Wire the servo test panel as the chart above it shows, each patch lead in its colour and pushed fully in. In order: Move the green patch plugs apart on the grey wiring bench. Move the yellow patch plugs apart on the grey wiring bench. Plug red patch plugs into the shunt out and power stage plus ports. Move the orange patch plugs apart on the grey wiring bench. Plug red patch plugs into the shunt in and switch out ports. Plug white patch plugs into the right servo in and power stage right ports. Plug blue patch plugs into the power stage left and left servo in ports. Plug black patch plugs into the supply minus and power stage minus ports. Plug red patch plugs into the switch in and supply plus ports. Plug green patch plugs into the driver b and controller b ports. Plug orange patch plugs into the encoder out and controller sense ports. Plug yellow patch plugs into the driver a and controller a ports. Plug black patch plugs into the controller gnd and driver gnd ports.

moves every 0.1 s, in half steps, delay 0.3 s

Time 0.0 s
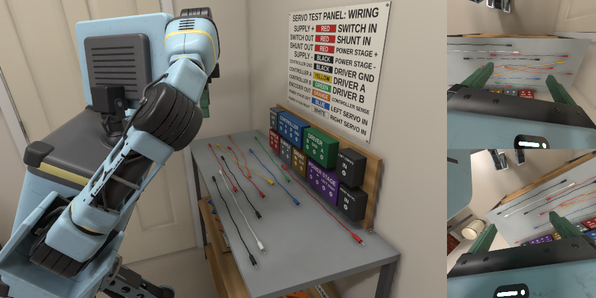C524 R483556439499600501498499600110e470538372 L474566521501600500496500600110e403534541

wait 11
R498494501 L500494500e504500507
R497478499e494478501 L497478499e505494515
R496460500499500498500e489462501 L496462500499500498500e506482517
R497454499e489456501 L498454501e506470513
R500458500e493456499 L500458500e507464510
R504474500501500502500e499470498 L503474501501500502500e509472509
R507492501 L505492502e508490507
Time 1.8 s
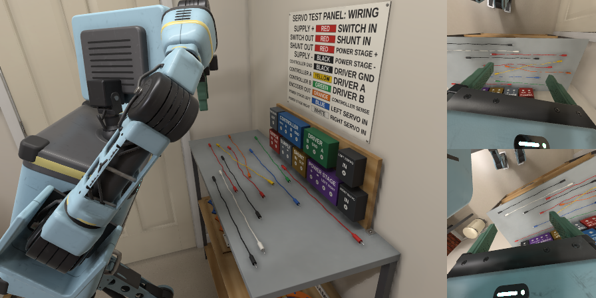C524 R482549439500600500498500600110e469534372 L473560521501600500496500600110e404533544

L504502500
R502502499 L500502500
hold
hold
R500498500
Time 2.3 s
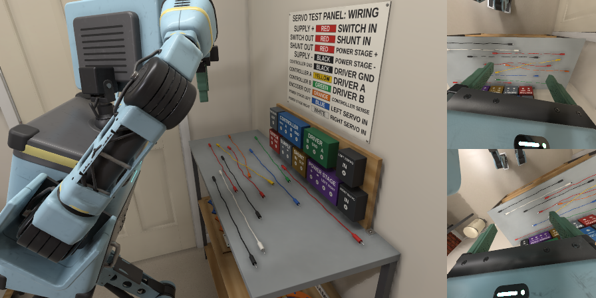C524 R483545439499600501497499600110e468527372 L474555521500600500496500600110e405527546

B503504504
B508511511
B513519518
B517525524
B521530529
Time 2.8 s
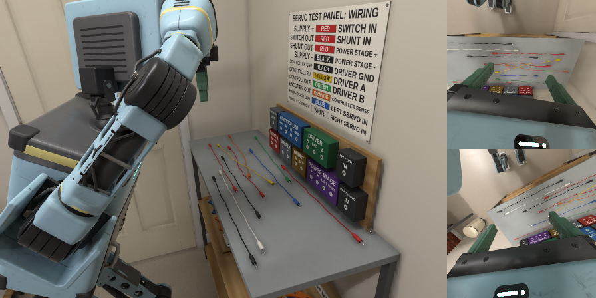C524 R483545441500600501496499600110e470527375 L473555523501600501495500600110e405527548

L501500502 B523533532
B523534533
B522533533
B521531530
B519527526
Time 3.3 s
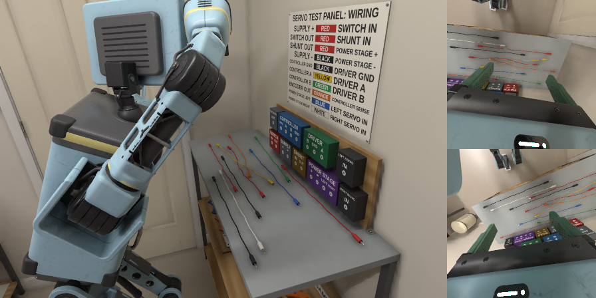C524 R490545465500600501487499599110e482527394 L472555546501600500485500599110e402528561

B515522521
B510515515
B505508508
hold
hold
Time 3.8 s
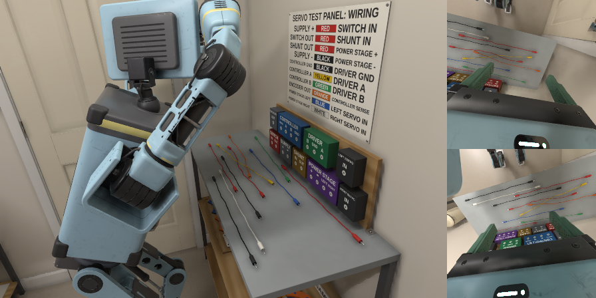C524 R495545492499600500476500597110e495527423 L469555571501600500475500597110e397528579

hold
hold
hold
hold
hold
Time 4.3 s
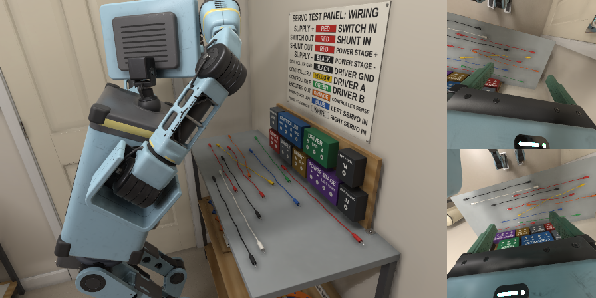C524 R495545491500600501476499597110e495527424 L468555570501600500475500597110e396527580

R501500498500500500460
R514500496500500500460
R529500492500500500460e504500491
R554500484500500500460e504498484
R574500475500500500460e507500480
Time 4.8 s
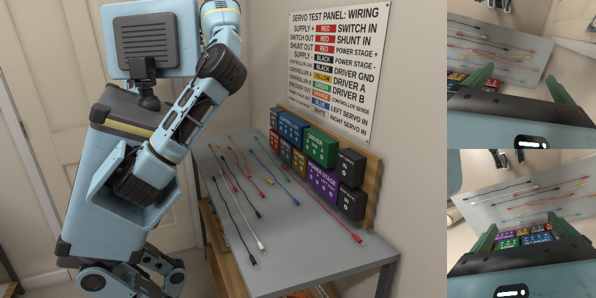C524 R495545492500600501476499597097e495527424 L468555571501600500475500597110e396527580

R584510464501500498460e519508470
R584522456501500496473e528514458
R570538445502500491500
R554552437503500487500
R543564427504500484500
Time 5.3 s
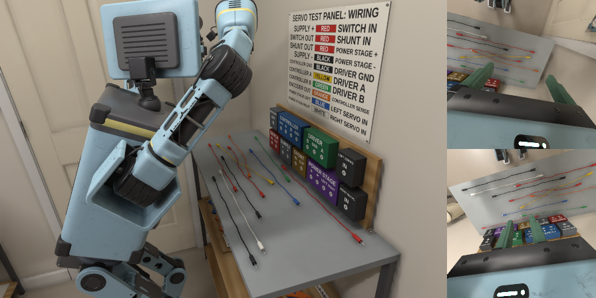C524 R512547485500600501476499597025e497528419 L468555571501600500475500597110e396527580

R538568424504500484500
R536570425504500484500
R534572425504500483500e511536400
R534574423504500483500e504538402
R534572425504500484500e501544407
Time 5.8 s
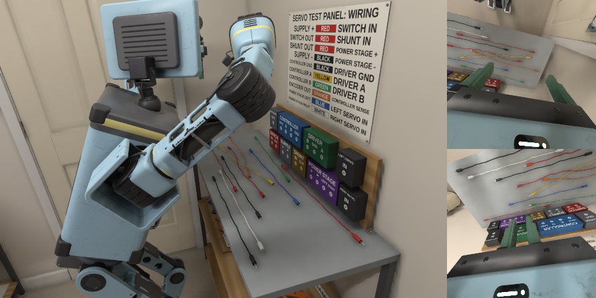C524 R527564465514599504476499597020e508538391 L468555571501600500475500597110e396527580

R536572425504498484500e497548410
R536570425504498484500
R536572423504500483500
R536572423504500483500
R534568425504500484500
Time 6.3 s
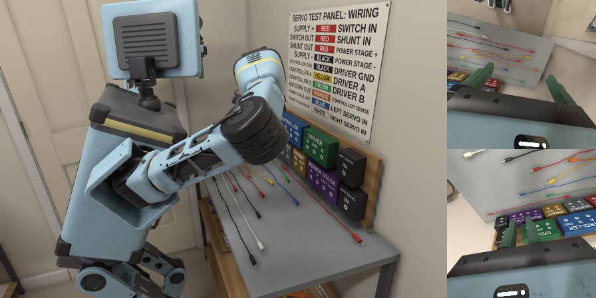C524 R535582446528596508475499597020e508547370 L468555571501600500475500597110e396527580

R534570425504500484500
R532566432502500485500e462550433
R528556439503500487500e461540444
R520540456502500491500
R513526472500500494500
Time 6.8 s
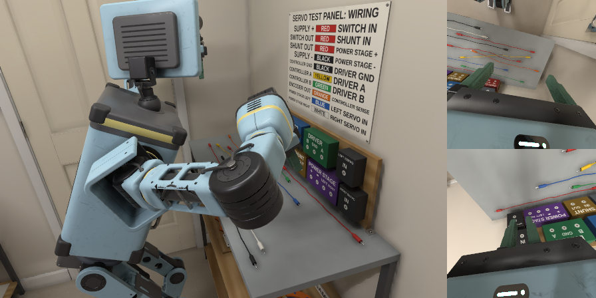C524 R545601426543590512475499597020e502563348 L468555571501600500475500597110e396527580

R507514488
hold
hold
hold
E493504
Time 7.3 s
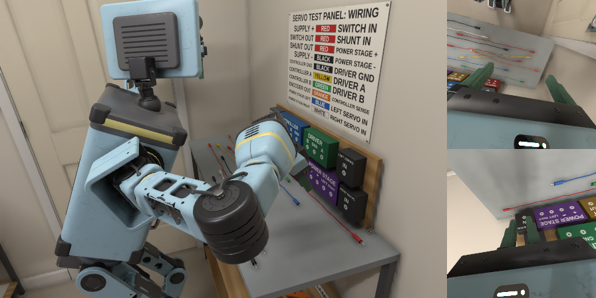C524 R549609417548587512475500597020e495570338 L468555571501600500475500597110e396527580

E471517
E439535
E406554
E379570
E363579
E360580
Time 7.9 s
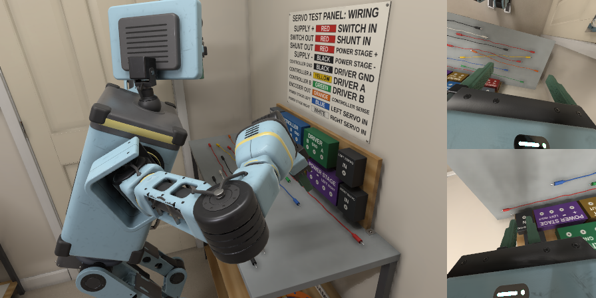C524 R549609417548587512475500597020e495570338 L468555571501600500475500597110e396527580

E372573
E396559
E431540
hold
hold
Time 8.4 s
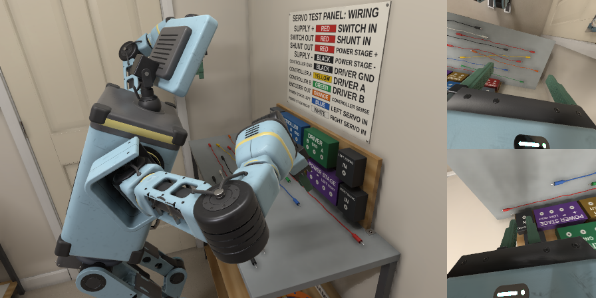C524 R549609417548587512475500597020e496570338 L468555571501600500475500597110e396527580

hold
hold
hold
hold
hold
hold
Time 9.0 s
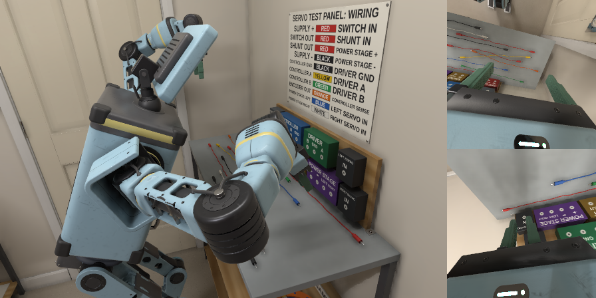C524 R549609417548587512475500597020e496570338 L468555571501600500475500597110e396527580

L501502502501502498500
L505504506501504496500
L510504509504506493500
L515506513505508491500
L516508515506510487500e491506503
L519510520506512485500e488508505
L524510524510516482500e487512509
L528510525513518479500e488518513
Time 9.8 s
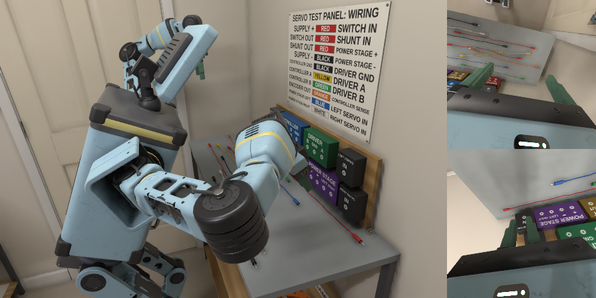C524 R549609417548587512475500597020e496570338 L470556572505600502479499598110e396529581

R500500500 L531508528515522477500e488520513
L535506529518524476500e487522515
L541506531521528473500e487524517
L543502532523530471500e485526516
L545498530528534471500e485528516
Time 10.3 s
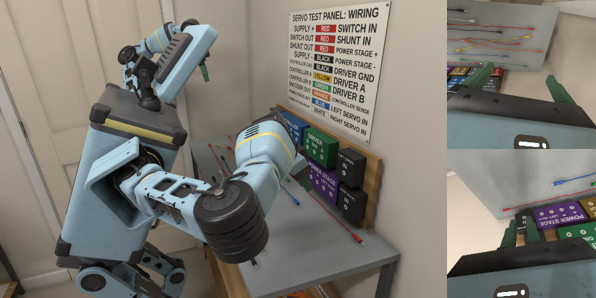C524 R549609417548587512475500597020e496570338 L477559579523597510494491599110e393533583

L548492527532536470500e486532519
L549484523537540467500e485536521
L549480519541542466500e485538521
L549474510546542464500e485540521
L549466502551542463500e490542520
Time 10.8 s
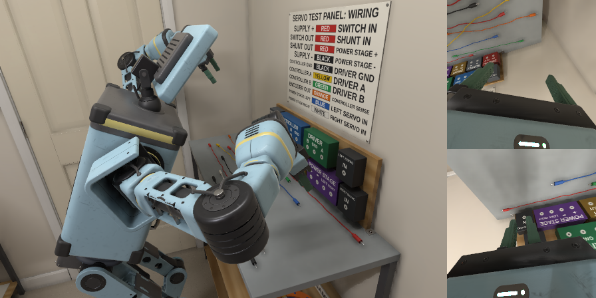C524 R549609417548587512475500597020e495570338 L489558587552583520518467593110e389540588

L547458495555544462500e492546521
L542450492560542459500e494548521
L534442489563538458500e494550521
L527440487561532458500e499548518
L520440487558526459500e501546517
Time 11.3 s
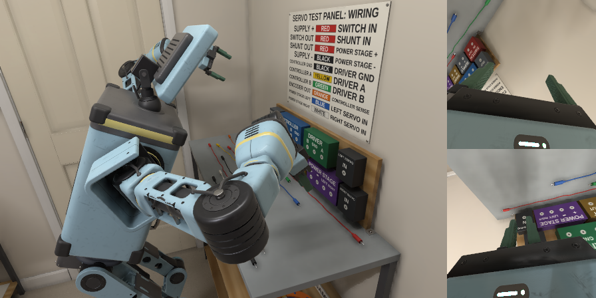C524 R549609417548587512475500597020e495570338 L503549588586546522530419551110e386553594

L514440488556520458500e501546517
L508444488556518458500e506548516
L503448482556516460500e508546515
L498454472558516461500e511544514
L495464461561516462500e513542512
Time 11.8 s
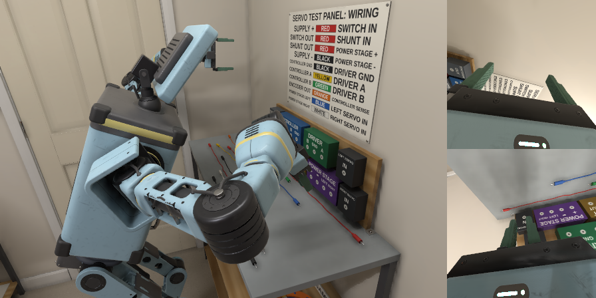C524 R549609417548587512475500597020e495570338 L509533584600500510500400494110e386565599

L492474450563516463500e515544513
L489484440565516463500
L485494431565516465500
L485508423567516466500
L485522416569516466500
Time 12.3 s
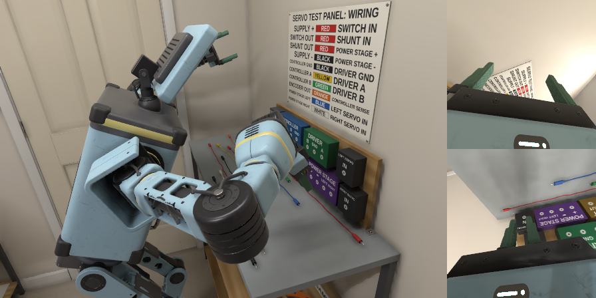C524 R549609417548587512475500597020e495570338 L508523574593466484463425445110e390576602

L484536414570518467500
L483548411572518467500
L484560412572518469500
L485574416571518471500
L488586421571520471500
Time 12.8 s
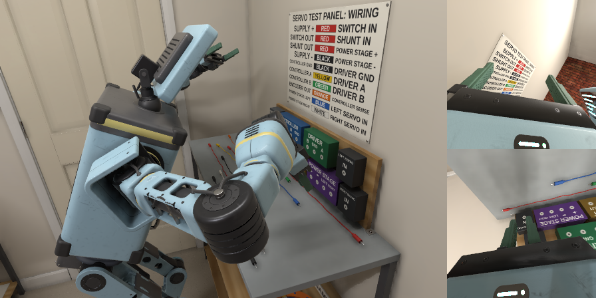C524 R549609417548587512475500597020e495570338 L503529552574461445437487424110e397585604

L488594428571520471500
L492598437573520474500
L493604446572520475500e540510499
L498606458570520475500e535508500
L501604469569520477500
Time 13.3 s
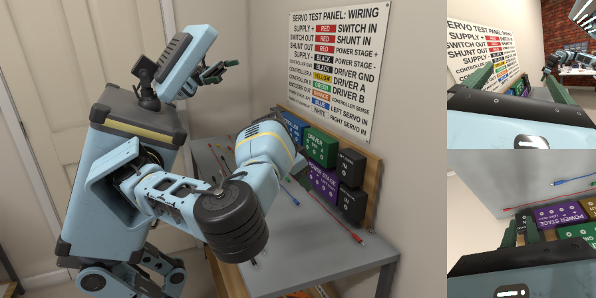C524 R549609417548587512475500597020e495570338 L499548532556486418430545445110e406591605

L504604480569518479500
L507600492566518480500
L510594501566518482500
L514584510563516483500
L515578519561514485500e535494494
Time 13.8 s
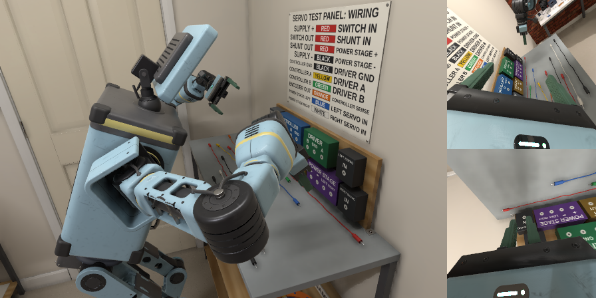C524 R549609417548587512475500597020e495570338 L499579522541535416442581506110e419595604

L518570524558512486500e533490493
L519560528558512486500
L519550533556512487500
L521540535551510490500
L520532537548508491500
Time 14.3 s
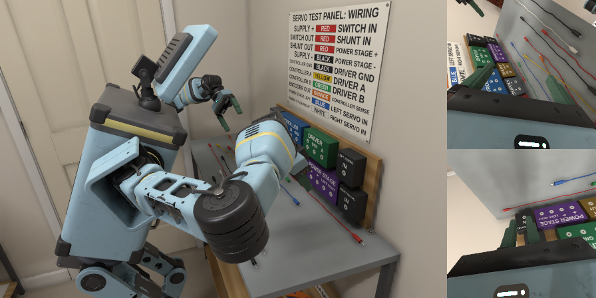C524 R549609417548587512475500597020e495570338 L503600526538571441459570558110e428594602

L520526537544506492500
L519518535542504492500
L518512532540504493500
L516506532537504494500
L514504529533502495500
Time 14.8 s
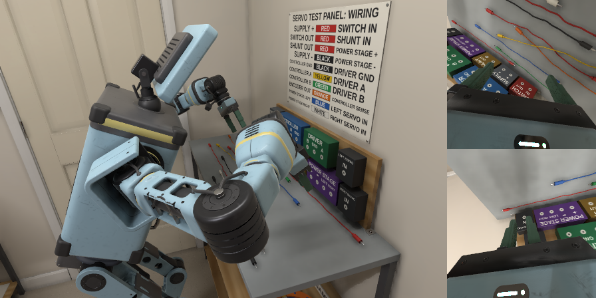C524 R549609417548587512475500597020e495570338 L508609535541586471470543585110e435593600

L513500527528500496500
L510498522524500497500
L509496517520500496500
L508498515518502497500
L504496514515500498500
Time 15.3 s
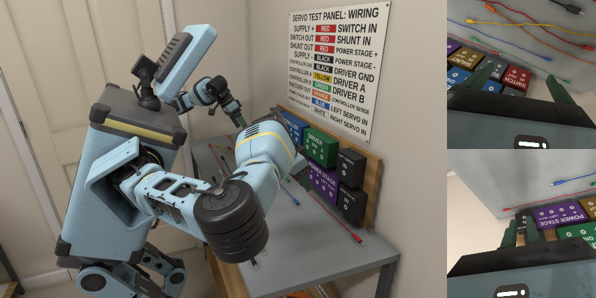C524 R549609417548587512475500597020e495570338 L512610544546589498474515595110e440591599

L503496509511500499500
L503498505507500498500
L501500502
hold
hold
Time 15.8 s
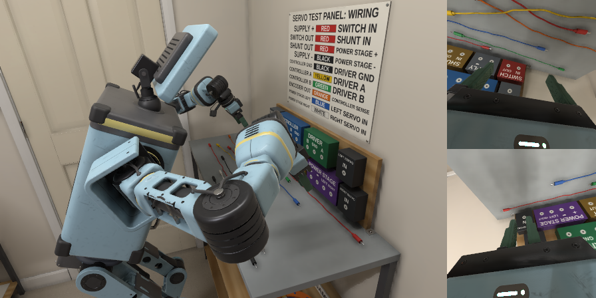C524 R549609417548587512475500597020e495570338 L514609548548587512475501597110e443590598

hold
E500496
E500486
E500478
E500480
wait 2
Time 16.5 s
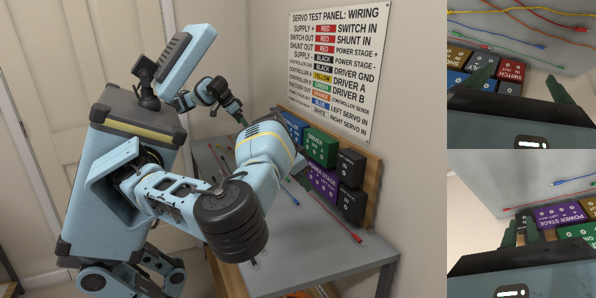C524 R549609417548587512475500597020e495570338 L514609548548587513475500597110e443590598

hold
hold
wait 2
R500502515501500498500 L503502509500494500460
R499504531501500496500 L508504521500486500460
R497508558502500494500 L514508538499476502460
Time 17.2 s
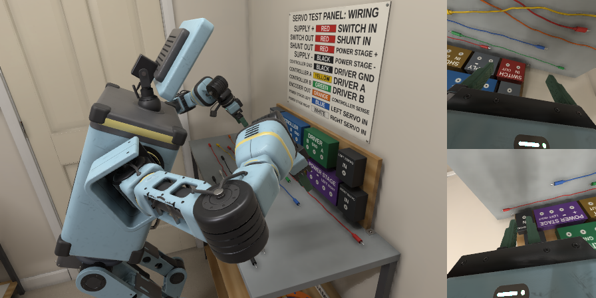C524 R549609417548587512475500597020e495570338 L514609548548587513475500597110e443590598

R497510580502500492500 L519512554498466501460
R496514599502500492500 L522514565498458501460
R495518607502500492500e559482589 L523516571497454503463
R496524612503500490500e556484598 L524520572498452501500
R495528609505500491500e549492600 L524526572499452502500
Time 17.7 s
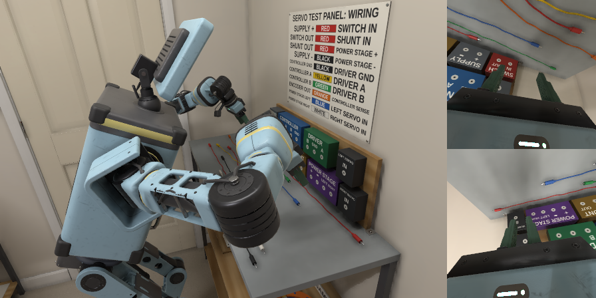C524 R548611429552585513475500597020e503568346 L517611555545587520458501591060e443590597

R495534609505500491500 L524530572499452502500
R495536607503500490500 L524534572498452501500
R496542605502500492500 L523540571498450501500
R496546603502500492500 L523544571499450502500
R495550601503498490500 L523548569499452502500
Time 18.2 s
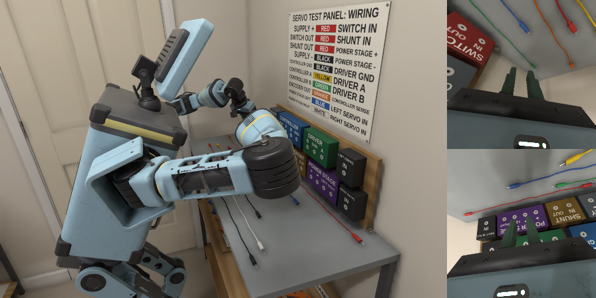C524 R547619461559579515475500597020e519567379 L524618576529588536421501561023e446593596

R496552599503498490500 L524550568498454501500
R496550591502500492500 L521550563498456501500
R498546579502500494500 L519546556499460502500
R498534556502500494500 L513534539500472500500
R500520535 L510520524501484498500
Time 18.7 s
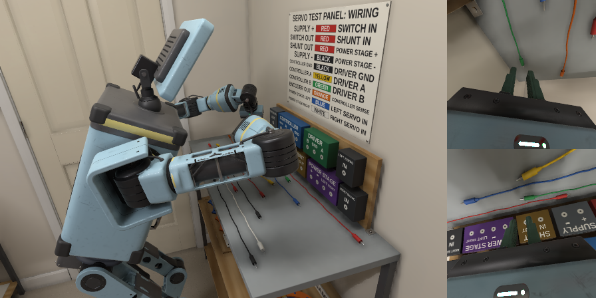C524 R546630486564575517475500597020e523573402 L530629593511590543403500524023e452596592

R499508516 L505508510501492498500
L501502502
L500500500500500500500
R501502498
hold
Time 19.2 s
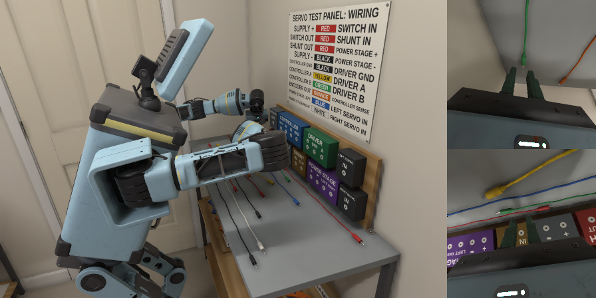C524 R545638500567572517475500597020e522579416 L533637603500590544400500501023e457598589

hold
hold
R501500498
hold
hold
hold
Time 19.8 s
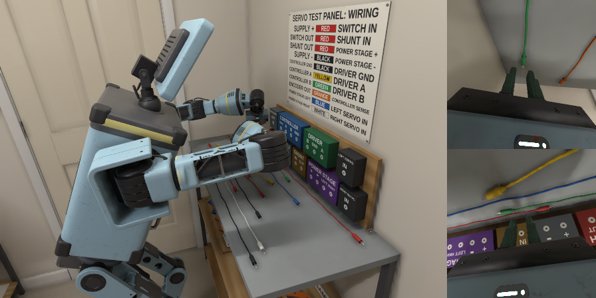C524 R546638499567572517475500597020e522579416 L533637603500590544400500501023e457598589

R506506502500500500480
R513514504
R523524507
R529530509
R531532509
R527530508
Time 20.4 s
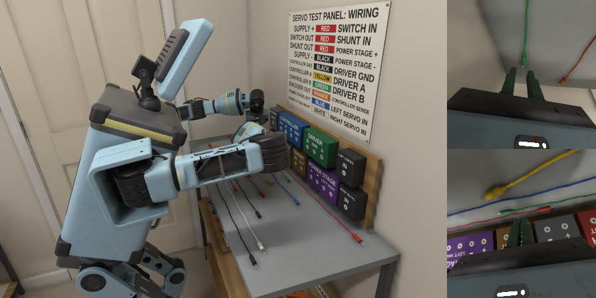C524 R547640500567572517475500597000e522581417 L533637603500590544400500501023e457598589

R515522505
R502514501
R487506496
R471502491
R464494489
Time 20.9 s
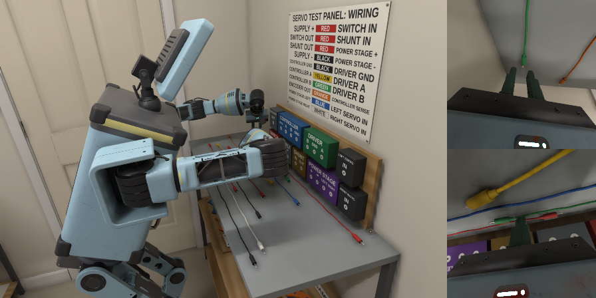C524 R554647501567572517475500597000e522585418 L533637603500590544400500501023e457598589

R465484490502500501523
R475472493502504501500
R485464495501508502500
R495466496501520504500
R502474494502530507500
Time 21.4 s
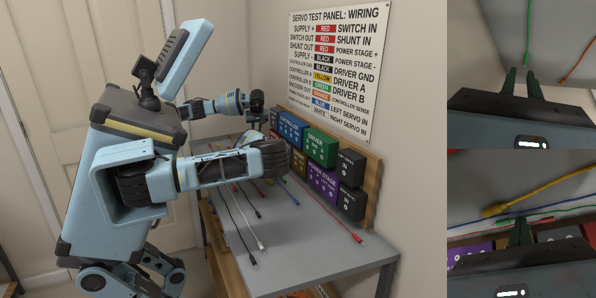C524 R547646499567572518475499597008e522584417 L533637603500590544400500501023e457598589

R506484493504540507500
R509492492505546510500
R507498492505550510500
R505498491505550510500
R502496492505550510500
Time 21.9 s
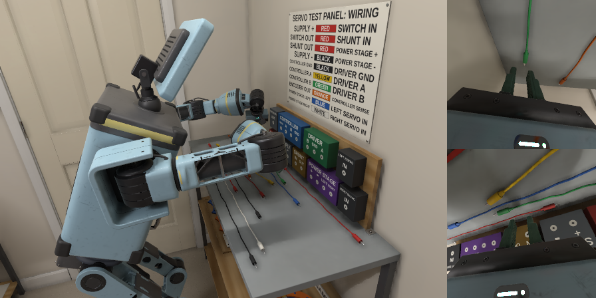C524 R546639498566575503501496600023e521582422 L533637603500590544400500501023e457598589

R504496493505550510500
R504496493505550512500
R502498492505550512500
R502498494505550510500e485490531
R502496494505550510500
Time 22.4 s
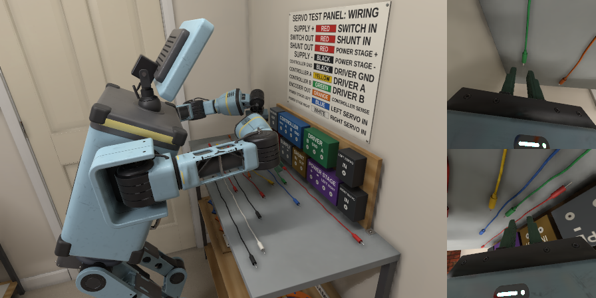C524 R547638496556581481542493590023e518584430 L533637603500590544400500501023e457598589

R502494494505550510500e484484533
R499498496505548510500
R501496498503546509500
R501498498503540509500
R501498498505530506500
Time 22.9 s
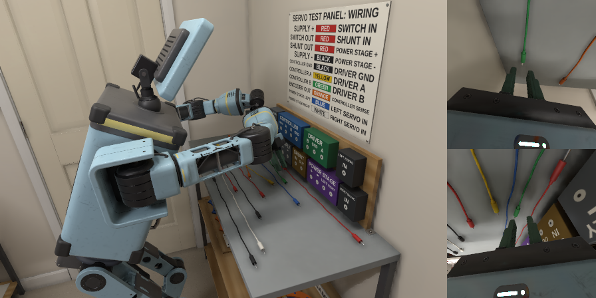C524 R547637494533587463579496561023e514583438 L533637603500590544400500501023e457598589

R501498498503518503500
hold
R500500500500502500500
hold
hold
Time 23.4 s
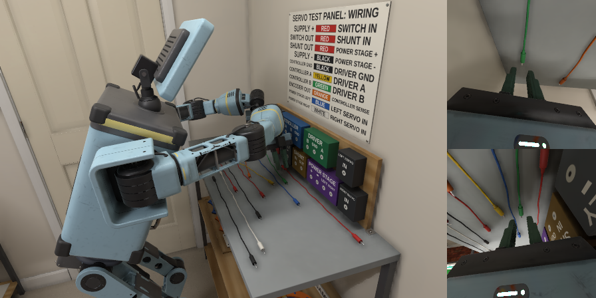C524 R547636493514590459595500532023e511584444 L533637603500590544400500501023e457598589

hold
hold
R499498502
hold
hold
hold
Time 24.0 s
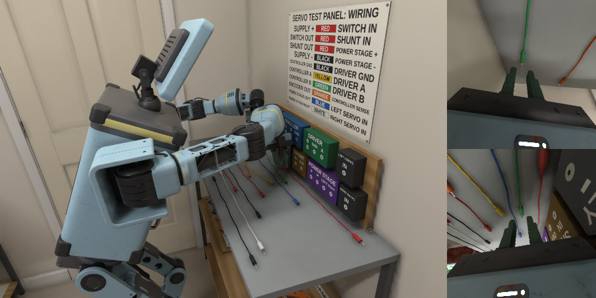C524 R547636493514590459595500532023e511584444 L533637603500590544400500501023e457598589

R504510495 L502510501500504500503
R505520491500498500500 L502520501500510500500
R506534485500496500500 L501534502500514500500
R508542481500496500500 L501542502500518500500
R507544483 L502542501500514500500
R503538490500498500500 L502534501500508500500
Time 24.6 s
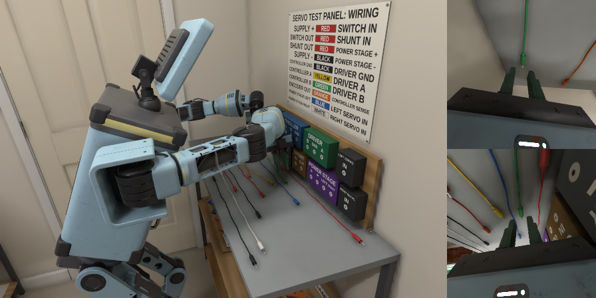C524 R548640492515590459594499533023e512586442 L534640603503590544400500507026e456599589

R501524496500498500500 L500524500
R501514498 L500514500
R500506500
hold
hold
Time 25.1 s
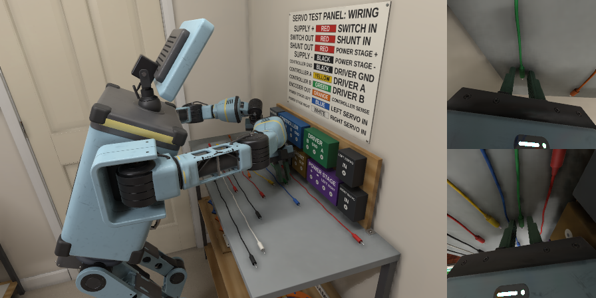C524 R549648489515590459594500535023e513590440 L534649603506590544401500514026e454602590

R500500500500500500477 L500500500500500500474
hold
hold
hold
hold
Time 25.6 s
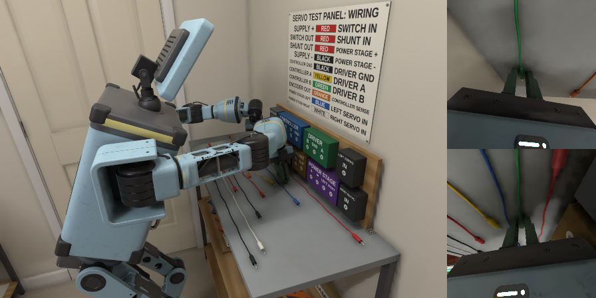C524 R549649489515590459594500535011e513590440 L534649603506590544401500514011e454603590

hold
R498490499 L496490499
R497480497 L493480494
R495470482 L490470476500498500500
R492468462e522464452 L486468456500494500500
